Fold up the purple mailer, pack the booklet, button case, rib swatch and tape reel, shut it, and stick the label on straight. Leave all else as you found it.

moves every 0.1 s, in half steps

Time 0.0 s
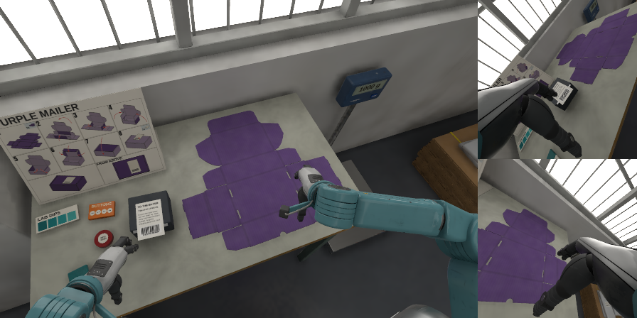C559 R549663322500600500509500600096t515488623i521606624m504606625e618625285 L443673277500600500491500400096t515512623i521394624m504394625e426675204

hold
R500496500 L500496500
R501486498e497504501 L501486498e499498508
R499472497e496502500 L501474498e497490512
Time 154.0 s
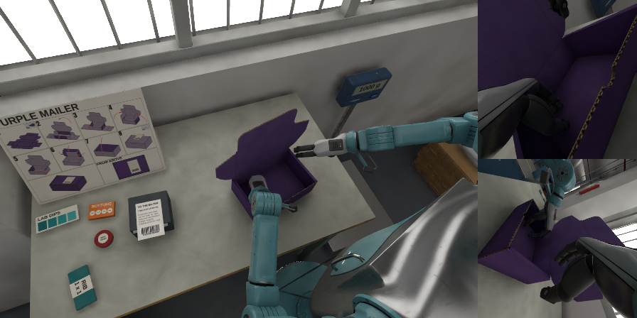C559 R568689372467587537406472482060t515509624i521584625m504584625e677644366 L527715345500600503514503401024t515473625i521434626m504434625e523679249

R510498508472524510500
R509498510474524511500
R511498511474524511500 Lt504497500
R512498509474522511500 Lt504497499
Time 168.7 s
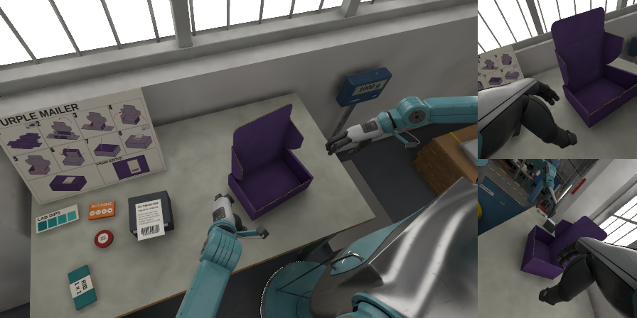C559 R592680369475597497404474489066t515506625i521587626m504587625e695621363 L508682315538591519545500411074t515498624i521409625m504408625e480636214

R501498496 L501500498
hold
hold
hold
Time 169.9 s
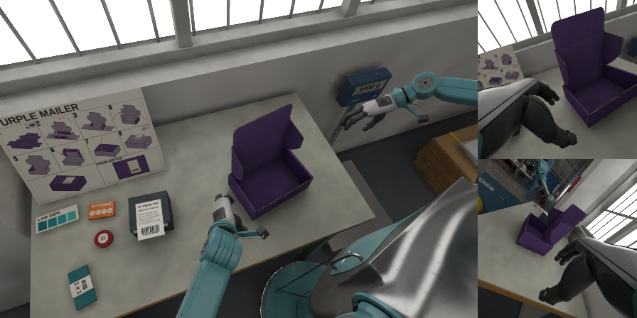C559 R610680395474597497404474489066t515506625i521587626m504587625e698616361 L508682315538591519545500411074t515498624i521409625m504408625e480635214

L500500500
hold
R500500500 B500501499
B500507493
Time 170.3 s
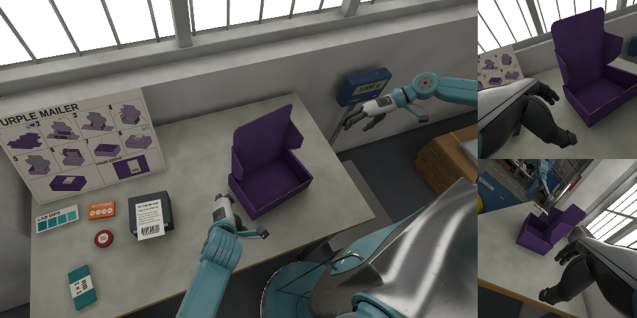C559 R611680394474597497404474489066t515506625i521587626m504587625e698616361 L508682315538591519545500411074t515498624i521409625m504408625e480635214

B499517483
B499528471
B500539460
B500549451
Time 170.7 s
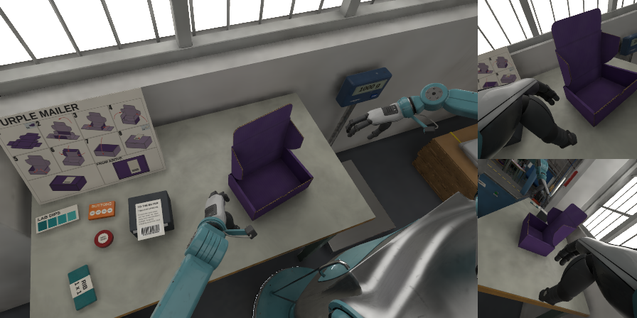C559 R612680387474597499403474497066t515506625i521587626m504587625e696616346 L504682316539591516538500407074t515498624i521409625m504408625e467635217

B501556443
B501560438
B501563435
B501564435
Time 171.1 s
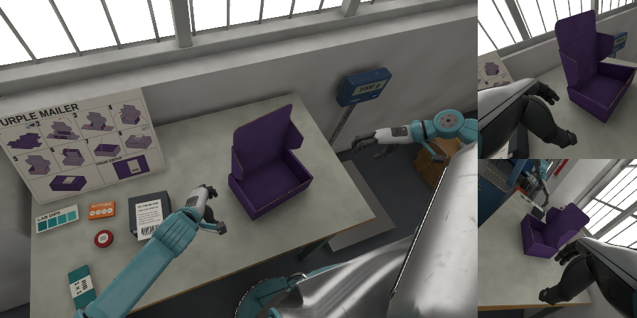C559 R613680366475597505405474517066t515506625i521587626m504587625e688616312 L492682320542591507517500401074t515498624i521409625m504408625e439635229

B502562437
B502558440
B501551446
B500543455
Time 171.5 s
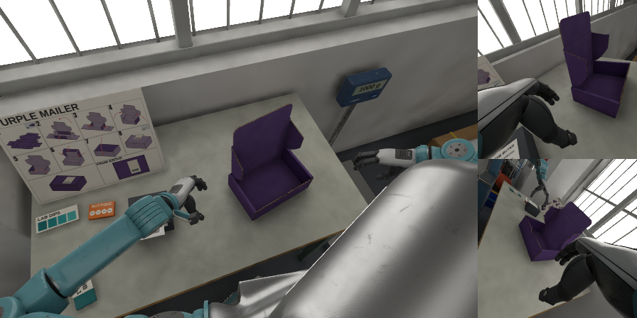C559 R609680349476597509409474534066t515506625i521587626m504587625e674616282 L482682326543590500499500400074t515498624i521409625m504408625e413635247

B500534465
B500523476
B500511488
hold
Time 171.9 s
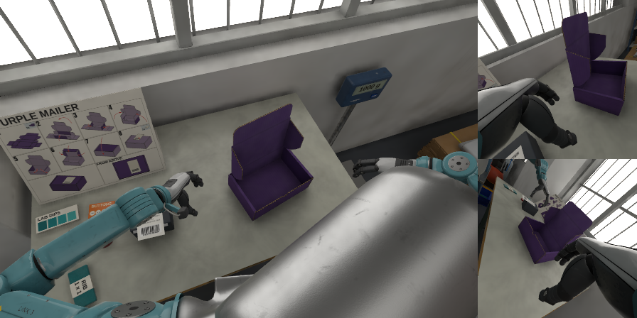C559 R608680344477597511412474540066t515506625i521587626m504587625e666616270 L479682328543590497493500400074t515498624i521409625m504408625e403635255

hold
hold
hold
hold
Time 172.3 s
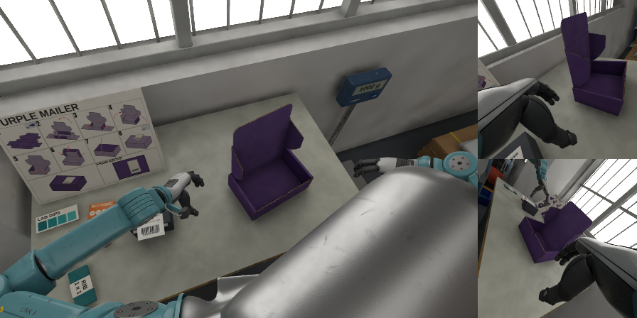C559 R608680344477597510412474539066t515506625i521587626m504587625e666616270 L480682328542590497493500400074t515498624i521409625m504408625e404635255

hold
hold
Le504510495
Le511528489
Le517542485
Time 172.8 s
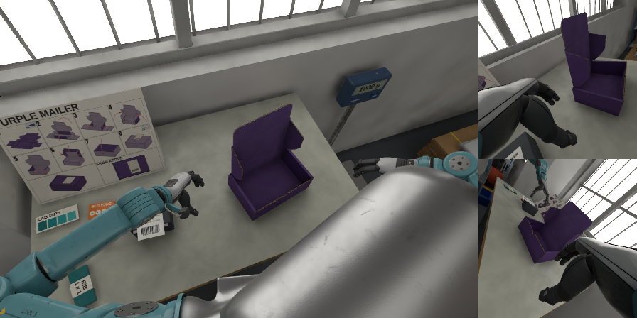C559 R608680344477597510412474539066t515506625i521587626m504587625e666616270 L480682328543590497493500400074t515498624i521409625m504408625e405638254

Le520548482
Le527552481
Le532556480
Le538558481
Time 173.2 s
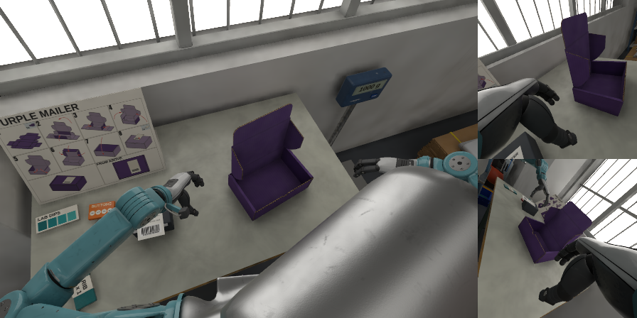C559 R608680344477597510412474539066t515506625i521587626m504587625e666616270 L480682328543590497493500400074t515498624i521409625m504408625e410649250

Le538552485
hold
hold
hold
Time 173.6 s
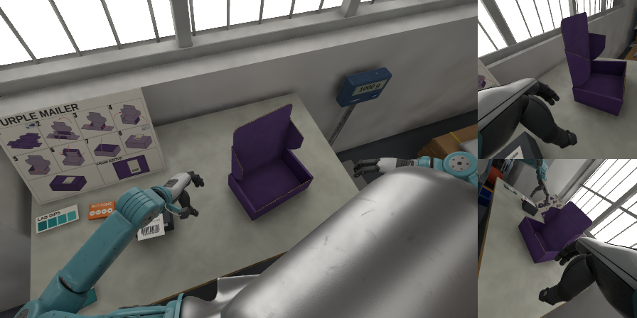C559 R608680344477597510412474539066t515506625i521587626m504587625e666616270 L480682328543590497493500400074t515498624i521409625m504408625e415656248

L456502491500494504500t500501500i500498500m500499500
L412506482498490510500e458446449
L394508479497490512500t500501500
L394508479499488513500
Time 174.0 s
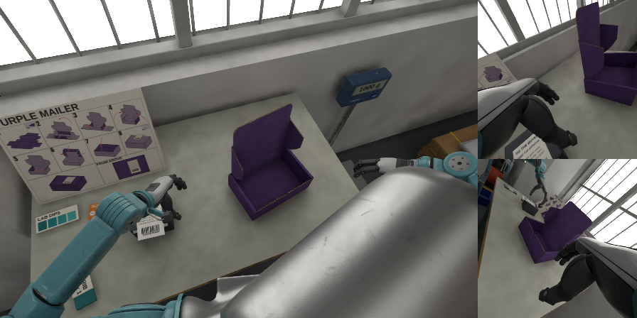C559 R608680344476597510412474539066t515506625i521587626m504587625e666616270 L468683326538592499498499400076t515499624i521407625m504408625e408646240

L396508480499488513500
L396508480499488513500e487454447
L394508479499488513500e502478447
L394508479497488512500e509494450
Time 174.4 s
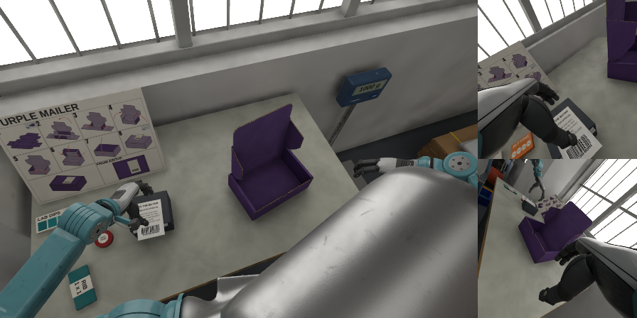C559 R608680344476597510412474539066t515506625i521587626m504587625e666616270 L442685321529596502508499400077t515499624i521407625m504408625e404636228

L394508479497488512500e511498457
L394510479497488512500
L396510480499488514500
L396508480499488514500
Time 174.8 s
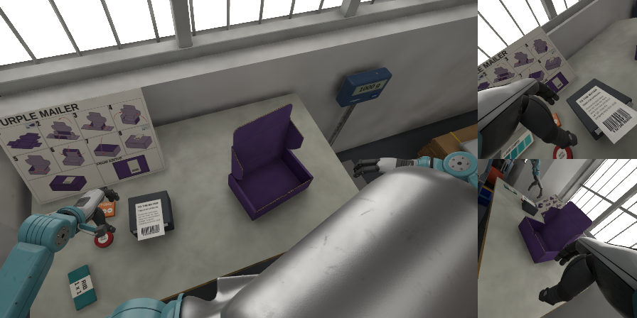C559 R608680344477597510412474539066t515506625i521587626m504587625e666616270 L419687317521598503517499401077t515499624i521407625m504408625e407636219

L394508479497488512500
L394508479497488512500
L395508482499488513500
L395508482499488513500e496490499
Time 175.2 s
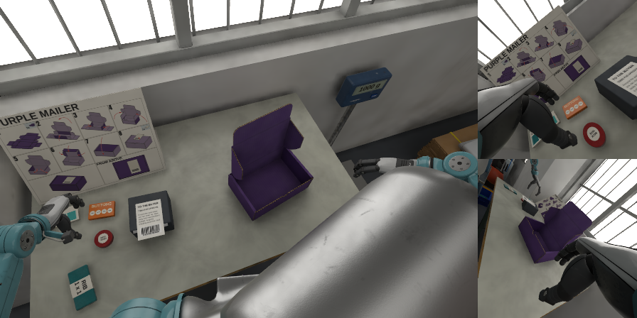C559 R608680344477597510412474539066t515506625i521587626m504587625e666616270 L396688313512599503525500403077t515499624i521407625m504408625e408636217

L396508480499486513500
L396508480499488514500
L395508482499488514500
L402508482497488512500
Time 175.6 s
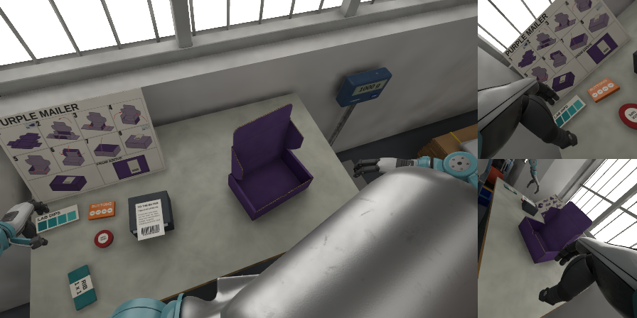C559 R608680344477597510412474539066t515506625i521587626m504587625e666616270 L373690308502600503534502406077t515499624i521407625m504408625e407634218

L440506489499492508500
L480502496
hold
hold
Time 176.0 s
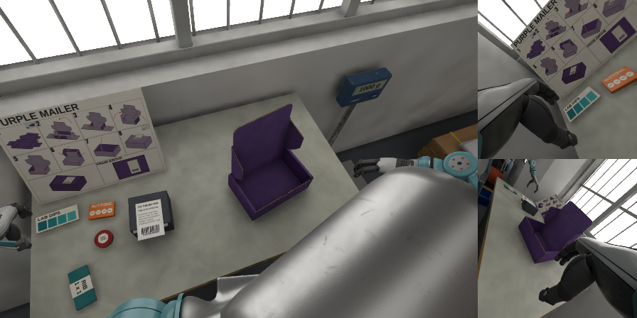C559 R608680344477597510412474539066t515506625i521587626m504587625e666616270 L365691307499600503537503407077t515499624i521407625m504408625e406634220

L500500500
hold
L502514516t500497500i500502500m500501500
L506542543t500493501i500505501m500502500
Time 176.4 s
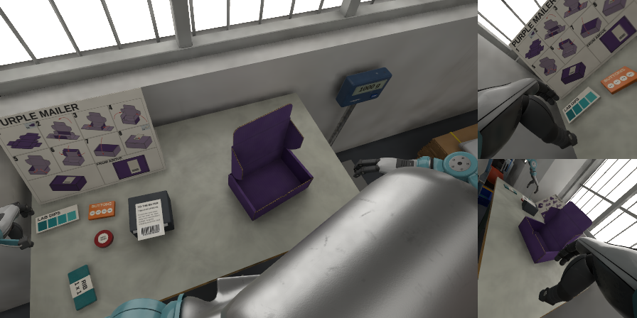C559 R608680344477597510412474539066t515506625i521587626m504587625e666616270 L365693309499600503537503407075t515498624i521408625m504408625e406634221

L507558563500498500500t500497500i500502500m500501500
L505562564t500501500
L502560555t500501500i500499500m500501500
L502558538t500501500i501500500
